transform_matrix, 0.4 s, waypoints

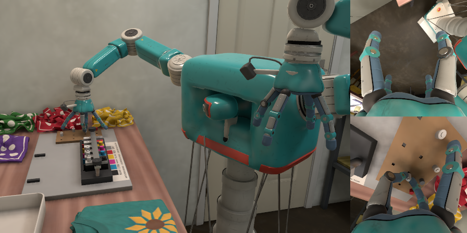R 335 -544 51, 1 1 -100, -56 -83 -1, 6, tips 0 -10 122, 88 0 115, 0 9 123, -85 0 117. L 316 333 301, 1 1 -100, 0 -100 -1, 126, tips 0 73 123, 73 0 123, 0 -73 123, -73 0 123. Base. Camera 817 598 488, -62 -73 -30, -77 64 3
right matrix: 0.829 -0.559 0.008 0.335 -0.559 -0.829 0.007 -0.544 0.003 -0.010 -1.000 0.051; gripper: 0.006; thumb: 0.000 -0.010 0.122; index: 0.088 0.000 0.115; middle: 0.000 0.009 0.123; ring: -0.085 0.000 0.117
left matrix: 1.000 -0.001 0.009 0.316 -0.002 -1.000 0.008 0.333 0.009 -0.008 -1.000 0.301; gripper: 0.126; thumb: 0.000 0.073 0.123; index: 0.073 0.000 0.123; middle: 0.000 -0.073 0.123; ring: -0.073 0.000 0.123
base: 0.000 0.000 0.000

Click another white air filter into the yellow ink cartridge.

right matrix: 0.829 -0.560 0.011 0.345 -0.560 -0.829 0.007 -0.520 0.005 -0.012 -1.000 0.112; gripper: 0.000; thumb: 0.000 0.010 0.108; index: 0.079 0.000 0.120; middle: 0.000 -0.019 0.100
left matrix: 1.000 0.000 -0.001 0.316 0.000 -1.000 0.000 0.333 -0.001 0.000 -1.000 0.301
